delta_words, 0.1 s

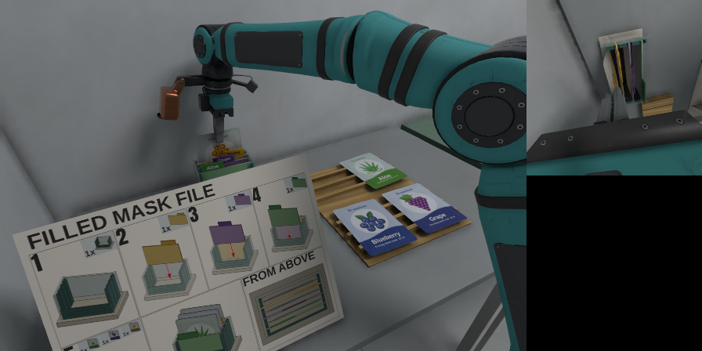R -134 363 717, -10 99 -6, 38 -2 -92, 2. Camera 527, -3 56 83, 100 5 0

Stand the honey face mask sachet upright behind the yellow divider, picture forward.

R right 0 open 3
